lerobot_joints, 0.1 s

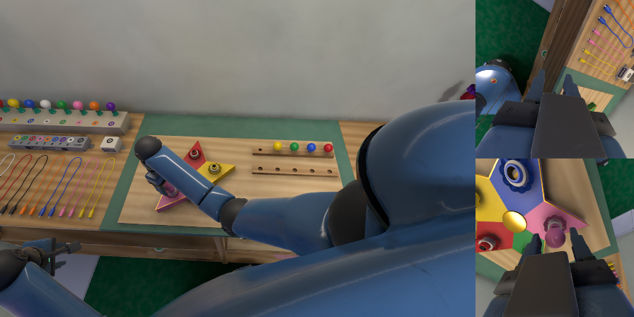R joints -26 27 79 0 -106 170, 542 13 892, 0 0 -100, -59 81 1, 59. L joints 24 -2 126 4 -101 51, 448 361 941, 38 9 -92, 89 -30 34, 39. Torso joints 700. Base. Camera 94 -34 1617, 49 -27 -83, -48 -88 0
{"right_j1.pos": -26.2, "right_j2.pos": 27.3, "right_j3.pos": 79.2, "right_j4.pos": 0.3, "right_j5.pos": -106.4, "right_j6.pos": 170.2, "right_grip.pos": 62, "left_j1.pos": 23.9, "left_j2.pos": -2.1, "left_j3.pos": 125.6, "left_j4.pos": 4.1, "left_j5.pos": -100.9, "left_j6.pos": 51.2, "left_grip.pos": 42, "t1.pos": 700.0, "forward.pos": 0.0, "left.pos": 0.0, "turn_left.pos": 0.0}

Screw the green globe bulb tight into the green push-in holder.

{"right_j1.pos": -26.1, "right_j2.pos": 27.3, "right_j3.pos": 79.3, "right_j4.pos": 0.4, "right_j5.pos": -106.5, "right_j6.pos": 170.4, "right_grip.pos": 82, "left_j1.pos": 21.0, "left_j2.pos": -2.5, "left_j3.pos": 120.7, "left_j4.pos": 12.2, "left_j5.pos": -96.5, "left_j6.pos": 55.1, "left_grip.pos": 58, "t1.pos": 700.4, "forward.pos": 0.0, "left.pos": -0.1, "turn_left.pos": 0.0}
